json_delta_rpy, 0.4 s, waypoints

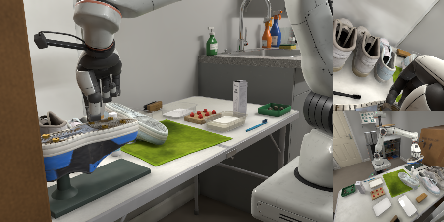R 501 402 859, 3 -2 -100, 87 -50 4, 1, tips 24 50 155, 26 82 157, 9 62 105, -14 57 94, -30 55 84. Base. Camera -164 844 1072, 66 -71 -24, -73 -68 -3

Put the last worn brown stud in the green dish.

{"arm": {"position": {"x": 2.2, "y": 0.5, "z": -0.3}, "rotation": {"roll": 0.1, "pitch": 0.0, "yaw": 19.8}, "grip": 0.00, "thumb": {"thumb_x": 0.8, "thumb_y": 3.4, "thumb_z": -1.4}, "index": {"index_x": 1.1, "index_y": -5.2, "index_z": -2.3}, "middle": {"middle_x": 0.1, "middle_y": 0.1, "middle_z": -7.6}, "ring": {"ring_x": 0.1, "ring_y": 0.5, "ring_z": -7.1}, "little": {"little_x": 0.5, "little_y": 1.9, "little_z": -6.0}}, "base": {"forward": 0.0, "left": 0.1, "turn_left": 0.0}}
